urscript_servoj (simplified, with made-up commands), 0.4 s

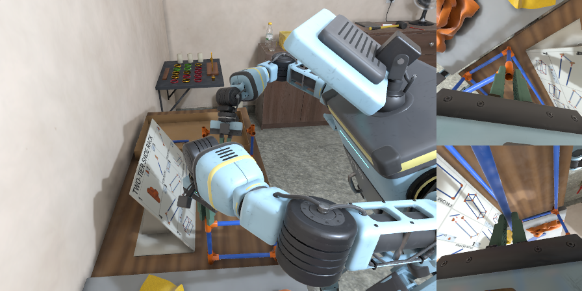R joints 132 64 -108 111 -68 58 -38, 491 -238 180, 11 49 -86, -98 22 0, 11. L joints 131 19 -102 83 -77 84 -71, 552 72 199, 0 0 -100, 73 -69 0, 15. Torso joints 392. Base. Camera 517 589 770, 0 -83 -55, -100 3 -3
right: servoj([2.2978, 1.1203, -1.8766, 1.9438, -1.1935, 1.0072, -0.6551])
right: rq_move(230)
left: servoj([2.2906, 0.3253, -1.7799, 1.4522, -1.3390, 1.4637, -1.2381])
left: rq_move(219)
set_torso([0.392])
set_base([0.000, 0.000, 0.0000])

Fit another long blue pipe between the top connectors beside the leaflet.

right: servoj([2.2959, 1.1069, -1.8746, 1.9563, -1.2050, 0.9965, -0.6274])
right: rq_move(254)
left: servoj([2.2889, 0.3240, -1.7787, 1.4447, -1.3313, 1.4667, -1.2185])
left: rq_move(255)
